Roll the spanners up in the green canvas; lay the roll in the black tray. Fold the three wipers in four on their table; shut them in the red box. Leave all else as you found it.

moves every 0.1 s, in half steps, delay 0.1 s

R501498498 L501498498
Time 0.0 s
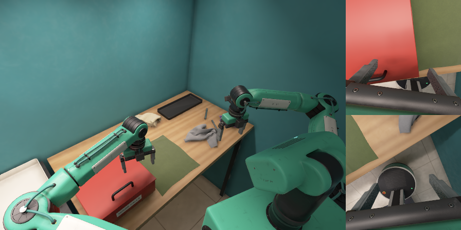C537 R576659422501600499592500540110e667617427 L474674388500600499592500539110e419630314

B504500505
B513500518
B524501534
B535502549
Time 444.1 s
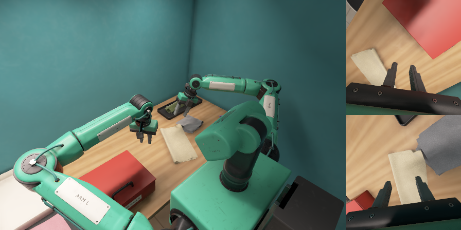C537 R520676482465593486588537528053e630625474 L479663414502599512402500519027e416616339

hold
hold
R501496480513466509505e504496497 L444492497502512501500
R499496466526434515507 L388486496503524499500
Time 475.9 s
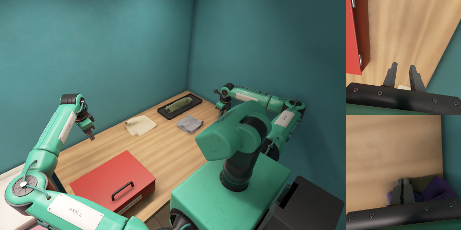C537 R593708524498600508573497568003e661644456 L412671429510599510431500573027e409631331

hold
R501498498500500500504
hold
hold
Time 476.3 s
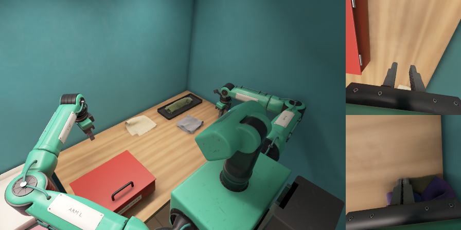C537 R593708524498600507573497568003e661644456 L412671429510599510431500573027e409631331

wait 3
R501484494504500502500
R502470492507500504500
R503450488508500506500
R505434485508500506500
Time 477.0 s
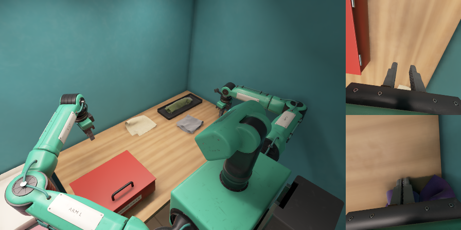C537 R593704524496599511573496568003e664645453 L412671429510599510431500573027e409631331

R505420480506500505500
R506412478506500505500e512514486
R504410478506500505500e508516488
R504412478506500505500
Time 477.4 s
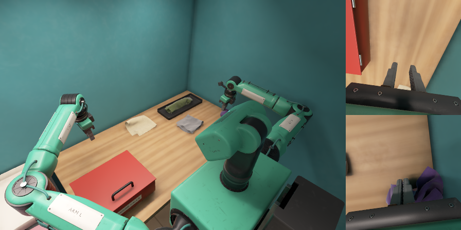C537 R594687520491598516573495568003e668649450 L412671429510599510431500573027e409632331

R503414477507500508500
R502418479507500508500
R500416478506500510500
R499414475506498510500
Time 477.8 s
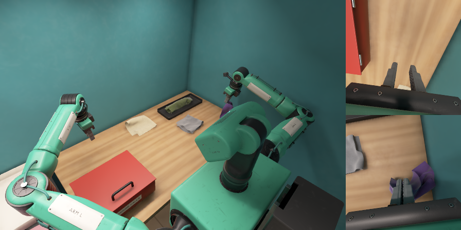C537 R595669516486597522573496568003e669650448 L412671429510599510431500573027e409632331

R500412473506498510500
R497410474506500510500
R493410474506500510500
R491412473506498510500
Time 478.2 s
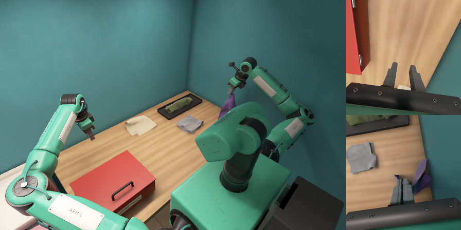C537 R594650511478594526573498568003e668648449 L412671429510599510431500573027e409632331

R487416476508498511500
R485420477505500512500
R482420478504498511500 L504496497504500495500
R477420478502496510500 L505496498508502493500
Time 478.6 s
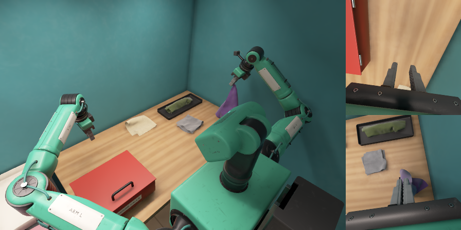C537 R591633506471591531573500569003e665644453 L412671429510599510431500573027e409632330

R474420476500496509500e475462519 L507496499509502491500
R471418472500496509500e476456517 L512494499510502489500
R470420470500496509500e477452515 L514494498510502489500
R468424469502498510500 L516494499509502491500
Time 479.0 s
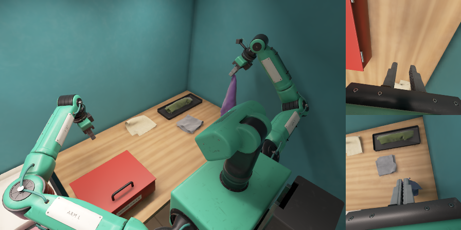C537 R586616502464588530570505571003e660635457 L414670429517597516432500574027e407634328

R467432468500498509500 L518490500509502491500
R465442467500496509500 L521490499509502491500
R462454464499496511500 L521492497510502489500
R460466463499496511500 L523492498510502489500
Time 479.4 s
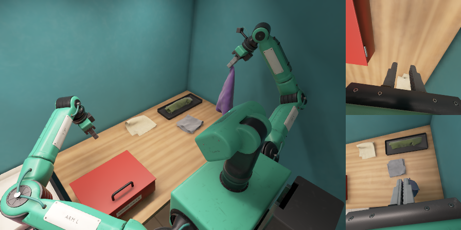C537 R578603496457586529569509572003e656627459 L418669430524594522434500575027e406636325

R457478461498496508500 L527490500513502486500
R451486460497496505500 L532486502516502481500
R444492459498496504500 L537486502516502481500
R439492457497496505500 L543484503519504480500
